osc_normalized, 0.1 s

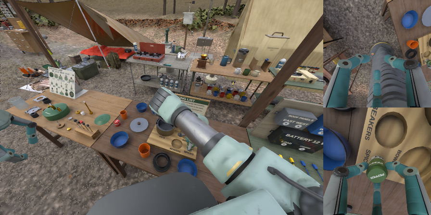R 414 -309 81, 0 0 -100, 71 -71 0, 46, tips 0 -31 146, 26 15 146, -27 15 147. L 353 331 463, 0 0 -100, 86 -50 0, 40, tips 0 28 147, 24 -14 147, -24 -14 147. Base. Head -15 42. Camera 107 -19 759, 71 -19 -67, -26 -97 0

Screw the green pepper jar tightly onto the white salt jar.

[-0.004, -0.003, -0.010, -0.002, 0.000, -0.012, 0.59, 0.000, 0.016, -0.004, -0.013, -0.011, -0.006, 0.009, -0.002, -0.006, 0.000, 0.000, 0.000, 0.000, 0.000, 0.000, 0.43, 0.000, 0.000, 0.000, 0.000, 0.000, 0.000, 0.000, 0.000, 0.000, 0.000, 0.000, 0.000, 0.000, 0.000]
